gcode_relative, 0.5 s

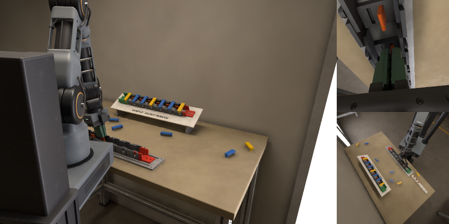R 342 11 55, 2 -19 -98, 92 -37 9, 3. Base. Camera -558 -397 489, 94 13 -33, 15 -99 3

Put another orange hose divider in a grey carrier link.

G91 G1 X0.9 Y1.4 Z-3.8 A2.4 B-1.0 C0.0 S0.0
